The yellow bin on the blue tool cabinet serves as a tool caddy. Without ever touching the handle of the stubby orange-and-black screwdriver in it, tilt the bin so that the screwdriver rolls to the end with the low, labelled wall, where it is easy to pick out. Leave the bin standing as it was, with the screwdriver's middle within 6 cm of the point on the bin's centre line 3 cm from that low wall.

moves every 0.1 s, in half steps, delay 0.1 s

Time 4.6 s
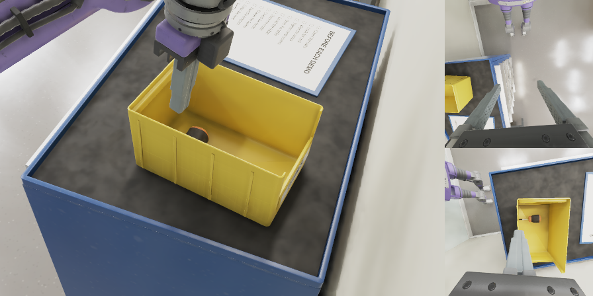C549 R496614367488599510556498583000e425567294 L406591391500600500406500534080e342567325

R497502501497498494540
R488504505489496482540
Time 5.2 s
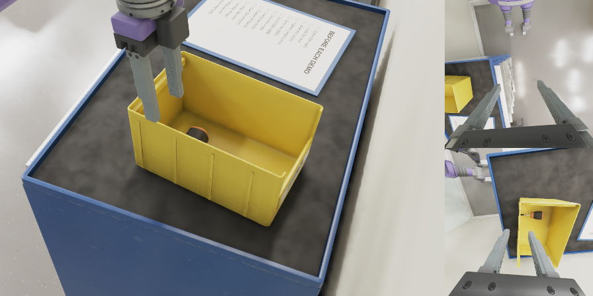C549 R490616369520598491549498587050e416564291 L406591392500600500406500534080e342567326

R488526505486494476500
R496550502494498490500
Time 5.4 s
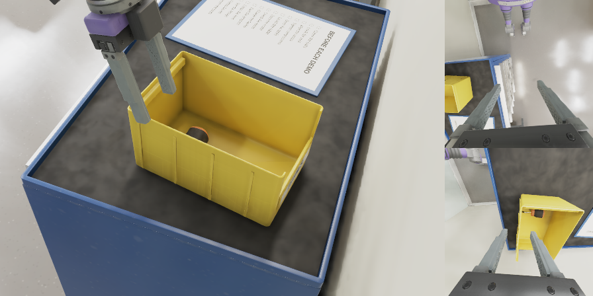C549 R488618370529595487547497588050e415564291 L406591391500600500406500534080e342567326

R500562500
R500562500
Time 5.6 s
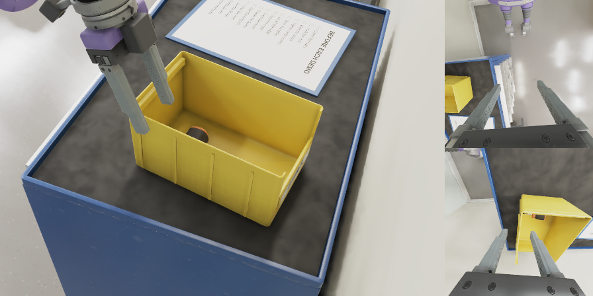C549 R488626370532594486547497588050e414564290 L406591391500600500406500534080e342567325

R500550500
R500534500
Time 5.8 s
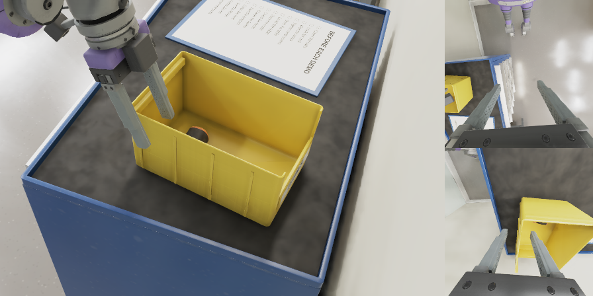C549 R488632370532594486547497588050e414564290 L406591391500600500406500534080e342567325

R500518500499500502460
R500510500499500502460
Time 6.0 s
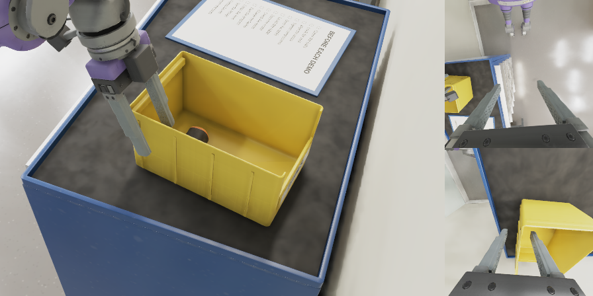C549 R488634370531594486547498588050e414564290 L406591391500600500406500534080e342567325

R500506500500500500460
R500502500500500500469
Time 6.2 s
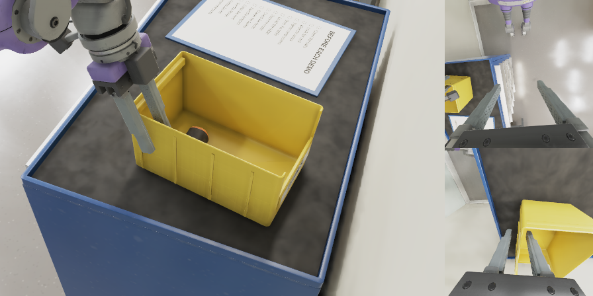C549 R488634370531594486547498588024e414564291 L406591391500600500406500534080e342567325

hold
hold
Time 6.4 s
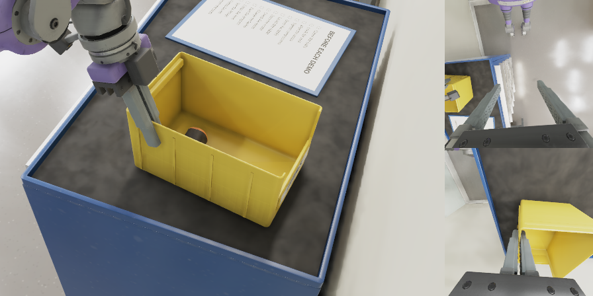C549 R488635370531594486546498589003e414564291 L406591391500600500406500534080e342567325

hold
hold
hold
